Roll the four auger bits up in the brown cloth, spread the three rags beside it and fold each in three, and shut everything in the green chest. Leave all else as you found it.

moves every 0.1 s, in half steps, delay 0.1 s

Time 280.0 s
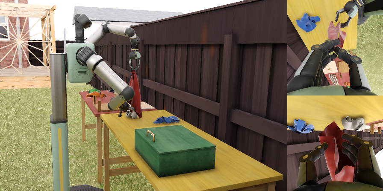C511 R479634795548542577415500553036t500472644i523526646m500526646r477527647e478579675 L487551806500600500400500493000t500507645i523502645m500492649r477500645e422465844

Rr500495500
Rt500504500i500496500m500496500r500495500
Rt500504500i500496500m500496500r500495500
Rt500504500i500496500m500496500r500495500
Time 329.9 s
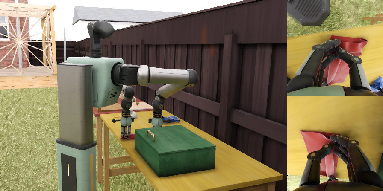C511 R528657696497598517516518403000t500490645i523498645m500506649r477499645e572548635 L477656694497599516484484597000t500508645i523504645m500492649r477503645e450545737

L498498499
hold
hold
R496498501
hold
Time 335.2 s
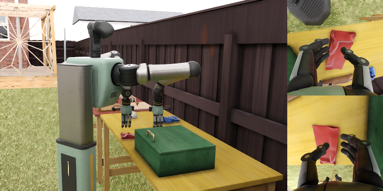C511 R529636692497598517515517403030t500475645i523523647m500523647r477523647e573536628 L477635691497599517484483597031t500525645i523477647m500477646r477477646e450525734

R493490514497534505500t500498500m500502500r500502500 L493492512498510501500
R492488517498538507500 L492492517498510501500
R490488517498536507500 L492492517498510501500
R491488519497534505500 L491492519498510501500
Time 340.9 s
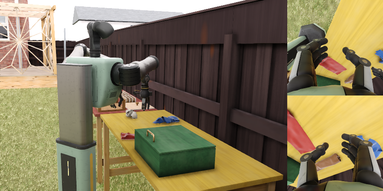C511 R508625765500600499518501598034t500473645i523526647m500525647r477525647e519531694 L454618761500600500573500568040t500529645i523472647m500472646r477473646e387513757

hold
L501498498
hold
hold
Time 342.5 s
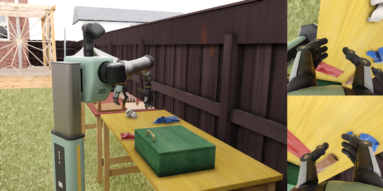C511 R515624783500600500539500592034t500473645i523526647m500525647r477525647e509531714 L462618792500600500586500551040t500529645i523472647m500472646r477473646e396513806

B531562451
B533564449
B533564450
B532564451
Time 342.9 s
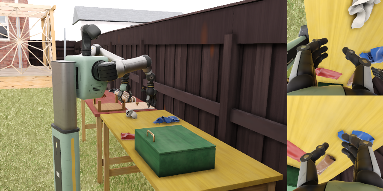C511 R521624796500600499552500586034t500473645i523526647m500525647r477525647e506531728 L470618811500600500593500537040t500529645i523472647m500472646r477473646e408513836

B531562452
B529559454
B528557456
B525552459
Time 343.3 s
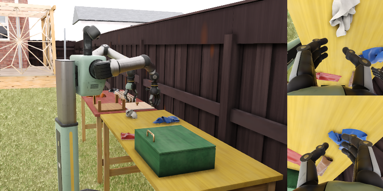C511 R529624807500600499564501577034t500473645i523526647m500525647r477525647e504531741 L481618830500600500597500524040t500529645i523472647m500472646r477473646e422512862

B524548463
B521542467
B518537471
B514531476
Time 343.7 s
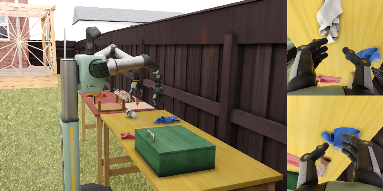C511 R537625814500600499572501570034t500473645i523526647m500525647r477525647e505531750 L491618842500600500599500513040t500529645i523472647m500472646r477473646e436512879

B511524482
B508517487
B505510492
hold
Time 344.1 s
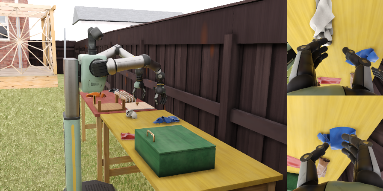C511 R540624817500600499575501566034t500473645i523526647m500525647r477525647e505531754 L496618847500600500600500508040t500529645i523472647m500472646r477473646e442512886

hold
hold
hold
hold
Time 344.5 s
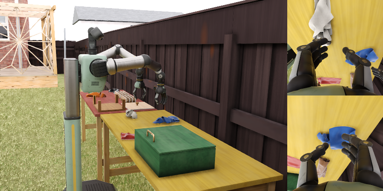C511 R541624816500600500575500566034t500473645i523526647m500525647r477525647e505531755 L496618847500600500600500508040t500529645i523472647m500472646r477473646e442512886

hold
hold
hold
R499522496502496499500
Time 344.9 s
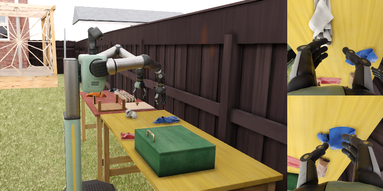C511 R541625817500600499575501566034t500473645i523526647m500525647r477525647e505531755 L496618848500600500600500508040t500529645i523472647m500472646r477473646e442513886

R502544499502492499500t500498500i500501500m500502500r500502500
R504554499501492498500
R502554501501492498500
R502552499501492498500i500501500
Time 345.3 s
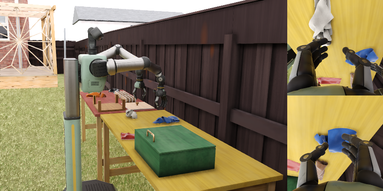C511 R542634817501600500572499570037t500472645i523526647m500527647r477527647e505538756 L497618847500600500600500508040t500529645i523472647m500472646r477473646e442513886

R502546499503492497500
R501540498
R499534496500498500500
R497528497
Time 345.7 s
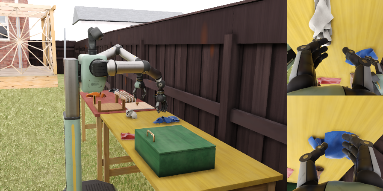C511 R542644818501600501569498573038t500471645i523527647m500527647r477527647e504545758 L496618847500600500600500508040t500529645i523472647m500472646r477473646e442513886

R498524499
R499522498
R497522497
R497514495
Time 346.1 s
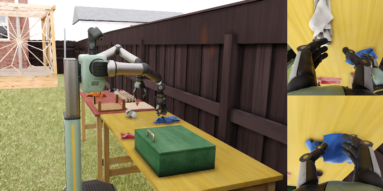C511 R542650818501600501568499573038t500471645i523527647m500527647r477527647e503549760 L496618848500600500600500508040t500529645i523472647m500472646r477473646e442513886

hold
hold
hold
R497504497
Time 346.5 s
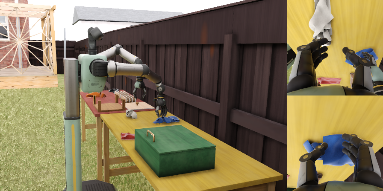C511 R542651818501600501568498573038t500471645i523527647m500527647r477527647e503549759 L496618847500600500600500508040t500529645i523472647m500472646r477473646e442513886

R497512497502500499500
R497516497
R499514496
R498512499
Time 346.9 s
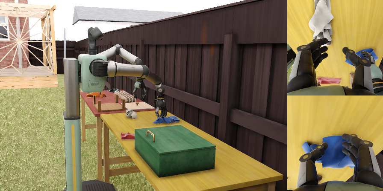C511 R542655818501600502568498573038t500471645i523527647m500527647r477527647e502552760 L497618847500600500600500508040t500529645i523472647m500472646r477473646e442513886

R498514499
R495516497
R497512497
R497506497
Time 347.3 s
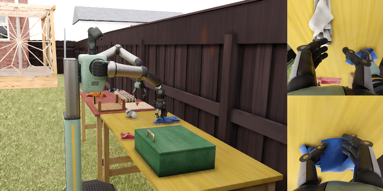C511 R542658819501600502568498573038t500471645i523527647m500527647r477527647e501554761 L496618847500600500600500508040t500529645i523472647m500472646r477473646e442513886

hold
R497498495
hold
hold
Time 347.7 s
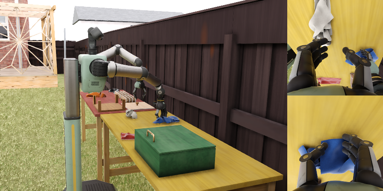C511 R542659818501600502568498573038t500471645i523527647m500527647r477527647e501555761 L496618847500600500600500508040t500529645i523472647m500472646r477473646e442513886

R499500496
R499502496
R497504497
hold
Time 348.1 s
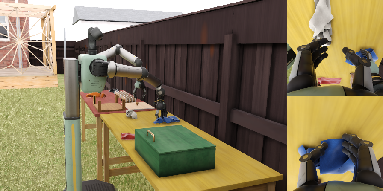C511 R542659818501600502568498573038t500471645i523527647m500527647r477527647e500555762 L496618847500600500600500508040t500529645i523472647m500472646r477473646e442513886

R495502495
R497502495
hold
R497500497
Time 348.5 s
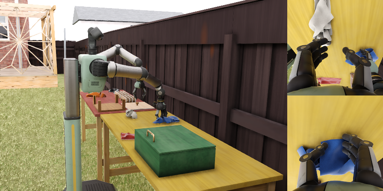C511 R542660818501600502568498573038t500472645i523527647m500527647r477527647e500556762 L496618847500600500600500508040t500529645i523472647m500472646r477473646e442513886

hold
hold
Rt500503500i500496500m500496500r500496500
Rt500505500i500494500m500494500r500494500
R499500498
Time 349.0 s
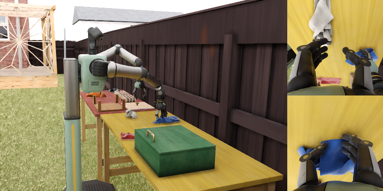C511 R542660818501600501568498573034t500473645i523524647m500525647r477524647e500556762 L496618847500600500600500508040t500529645i523472647m500472646r477473646e442513886

R500500500t500505500i500494500m500494500r500494500
R500500500t500505500i500494500m500494500r500494500
Rt500505500i500494500m500494500r500494500
R499502498t500505500i500494500m500494500r500494500
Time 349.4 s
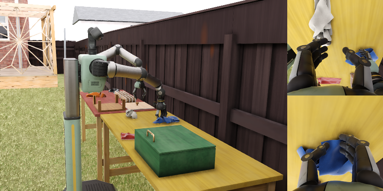C511 R542660819501600501568498573022t500478645i523517647m500517647r477517647e499557763 L496618847500600500600500508040t500529645i523472647m500472646r477473646e442513886

Rt500505500i500494500m500494500r500494500
R499502498t500505500i500494500m500494500r500494500
R502502499t500505500i500494500m500494500r500494500
Rt500505500i500494500m500494500r500494500
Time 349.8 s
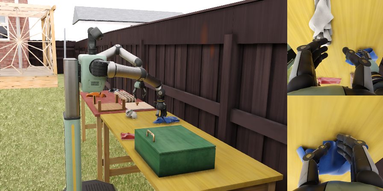C511 R543660819501600501568498573013t500481645i523511647m500511647r477511647e498557764 L496618847500600500600500508040t500529645i523472647m500472646r477473646e442513886

R500502500t500505500i500494500m500494500r500494500
Rt500506500i500494500m500494500r500494500
R499502498t500506500i500494500m500494500r500494500
Ri500494499m500494499r500494499
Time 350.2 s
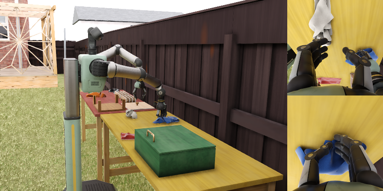C511 R543660820501600502568498573003t500485646i523504647m500506647r477504647e497558765 L496618847500600500600500508040t500529645i523472647m500472646r477473646e442513886

R499502496m500494499
R499502496t500506498m500496498
Rt500510496i500497498m500494497r500496498
Rt500511495i500497498m500493497r500496498
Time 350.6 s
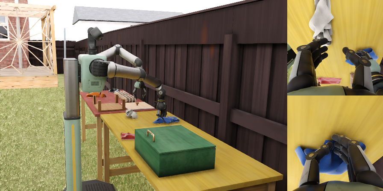C511 R544660820501600502568498573002t500486646i523499646m500506648r477500646e497558766 L496618847500600500600500508040t500529645i523472647m500472646r477473646e442513886

R497502497
Rt500510496
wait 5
R495494495 L499498498496498499500
R495488495 L500496500493498498500
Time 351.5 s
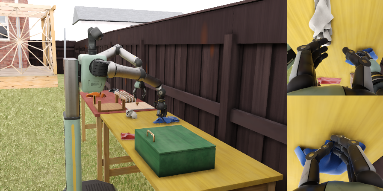C511 R544659820501600502568498573001t500488645i523498645m500506648r477499645e497557766 L497618847500600499600500508040t500529645i523472647m500472646r477473646e441513887

R495482495 L500496500491498498500
R494478493 L500496500491496498500
R494476493 L500496500491496498500
R496480493 L499496498493496498500
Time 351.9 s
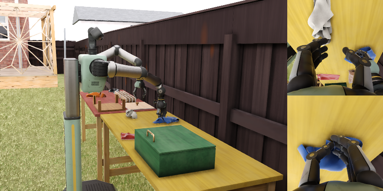C511 R543656820501600502568498573000t500489644i523498645m500506648r477498645e500554763 L497617848502600492599499511040t500529645i523472647m500472646r477473646e438514890

R496478493 L499496498491496498500
R494478491 L500496500491498498500
R493474489 L500496500491498498500
R495470487 L500496500491496498500
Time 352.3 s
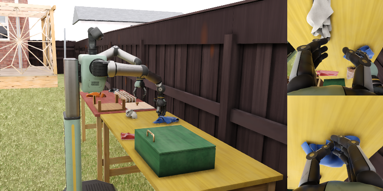C511 R543651819501600502568498573000t500489644i523498645m500506648r477498645e502550760 L497617848503599486599499513040t500529645i523472647m500472646r477473646e434516892

R494466485 L502496499491496498500
R494466483 L501496498493496498500
R494466485 L499496498493496498500
R494466485 L500498500491498498500
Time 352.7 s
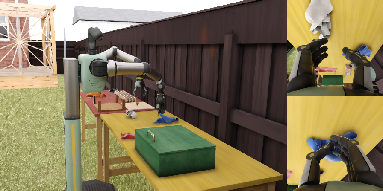C511 R542644817502600502568498573000t500489644i523498645m500506648r477498645e506544755 L498616848505598480599498516040t500529645i523472647m500472646r477473646e431518895

R494466485 L500498500491498498500
R494468485 L500496500491496498500
R496466485 L500496500491496498500
R494466483 L500496500491496498500
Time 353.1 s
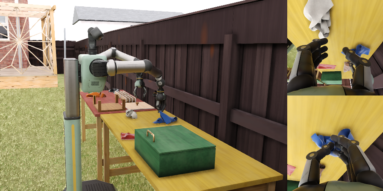C511 R541637814502600502568497573000t500489644i523498645m500506648r477498645e508539750 L498616849507596474598498518040t500529645i523472647m500472646r477473646e428520897

R494464483 L499496498491498496500
R493464487e502474491 L501496498493498496500
R493462487 L500496500493496498500
R491458490 L500496500491496498500
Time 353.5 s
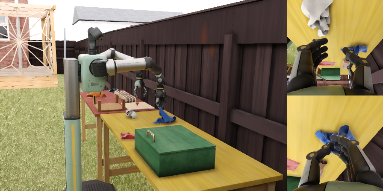C511 R540629812502600502568498573000t500489644i523498645m500506648r477498645e510533746 L499615849509594468598497521040t500529645i523472647m500472646r477473646e425522899

R491456490499500502500 L500496500491496498500
R491456490e495468497 L500496500491496498500
R492454492e493460498 L499498498491498498500
R489454490e493462496 L499498498491498498500
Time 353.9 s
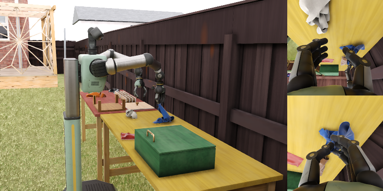C511 R539620810501600501568498573000t500489644i523498645m500506648r477498645e509526744 L499615849511592462597498523040t500529645i523472647m500472646r477473646e422524901

R489456490e495472495 L499496498491496498500
R492454492e491466498 L500494500491496498500
R492454492e489462499 L500496500491496498500
R490454492e489466499 L500498500491498498500
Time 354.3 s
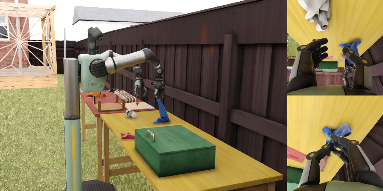C511 R537610809501600501568498573000t500489644i523498645m500506648r477498645e508518742 L500615850514589456596498526040t500529645i523472647m500472646r477473646e420526902

R489456490e491472498 L500496500491498498500
R491456490e487468499 L502496499493496498500
R491454490e485464500 L501496498493496498500
R489452490498500501500e486470502 L499496498491496498500
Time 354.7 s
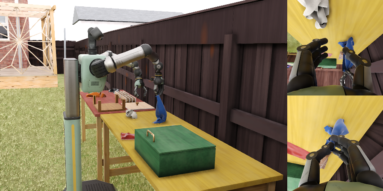C511 R535601808501600501568499573000t500489644i523498645m500506648r477498645e506510740 L500614850516586451596499528040t500529645i523472647m500472646r477473646e417528904

R489454490e486472502 L499496498491496498500
R490458492e484470500 L500498500491498498500
R492456492e480464501 L500498500491498496500
R491454490e482468501 L499496498491496498500
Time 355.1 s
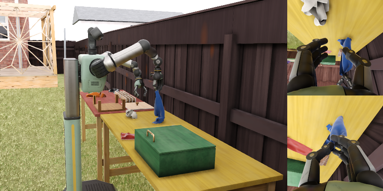C511 R534591807501600500568499573000t500489644i523498645m500506648r477498645e502502739 L500614850518582446595499531040t500529645i523472647m500472646r477473646e415530905

R489454490e485476500 L499496498491496498500
R491454490e487480499 L500496500493496498500
R491456490e486480502 L500496500493498498500
R492458492e481474505 L499496498491498498500
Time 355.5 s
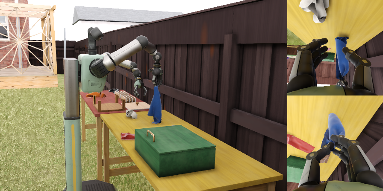C511 R532581805501600500568499573000t500489644i523498645m500506648r477498645e499496737 L501613851521578441594500533040t500529645i523472647m500472646r477473646e412532906

R492474494 L499498498
hold
hold
hold
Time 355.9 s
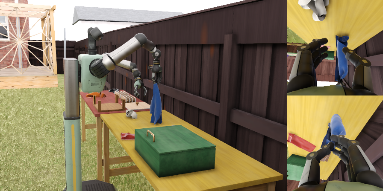C511 R531578805501600500568500573000t500489644i523498645m500506648r477498645e497494737 L501613851521577440594500534040t500529645i523472647m500472646r477473646e412532906

hold
hold
hold
R499494496
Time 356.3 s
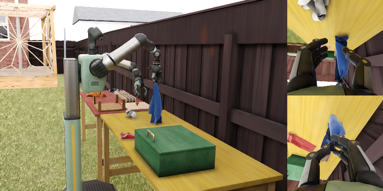C511 R531578805500600500568500573000t500489644i523498645m500506648r477498645e497494737 L501613851521577440594500534040t500529645i523472647m500472646r477473646e412532906

R499488496e498492509 L499500496e508492498
R499480496e500484508 Le510486497
R497474497e502478508 Le510482499
R497472497e502474508 Le510482499
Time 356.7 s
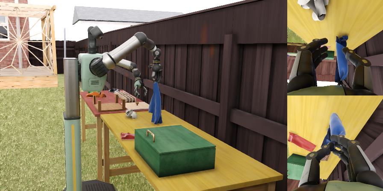C511 R531575805500600500568500573000t500489644i523498645m500506648r477498645e497490737 L501613851521577440594500534040t500529645i523472647m500472646r477473646e413530906

R497468497e500470508 L498500499e512480499
R499464496e500468508 Le512478499
R499458496e500464508 Le514478498
R497458497e500464508 Le516478498
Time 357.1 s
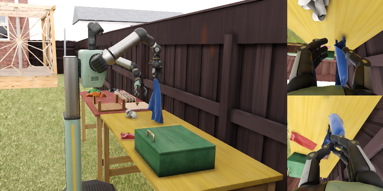C511 R531567805500600500568500573000t500489644i523498645m500506648r477498645e497482737 L501613851521577440594500534040t500529645i523472647m500472646r477473646e415525906

R497456497e500464508 Le515478496
R499456496e500462508 Le514476496
R499458496e500462508 Le515476496
R497460497e500464508 Le515478496
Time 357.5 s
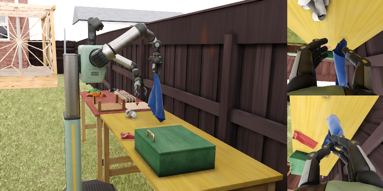C511 R531558805500600500568500573000t500489644i523498645m500506648r477498645e497473737 L501613851521577440594500534040t500529645i523472647m500472646r477473646e417520905

R497464497e502466508 Le515478496
R499468496e502470508 Le514480496
R499472496e502476508 L498496499e512484497
R497478497e500482508 Le510490497
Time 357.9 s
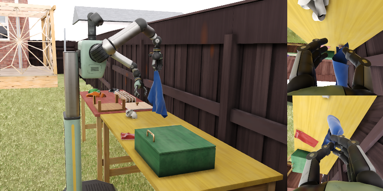C511 R531551805500600500568500573000t500489644i523498645m500506648r477498645e497466737 L501613851521577440594500534040t500529645i523472647m500472646r477473646e419516904

R497482497e500488506
R497488495e500494506 L499496496
hold
R499496496
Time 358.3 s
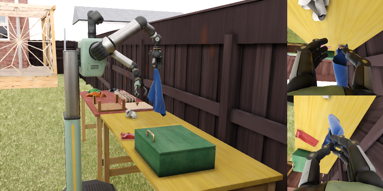C511 R531549805500600500568500573000t500489644i523498645m500506648r477498645e497464737 L501613851521577440594500534040t500529645i523472647m500472646r477473646e420514904

hold
hold
R497498497 L498498499
hold
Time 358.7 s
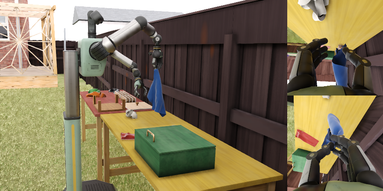C511 R531549805500600500568500573000t500489644i523498645m500506648r477498645e497464737 L501613851521577440594500534040t500529645i523472647m500472646r477473646e420514904

hold
hold
hold
hold
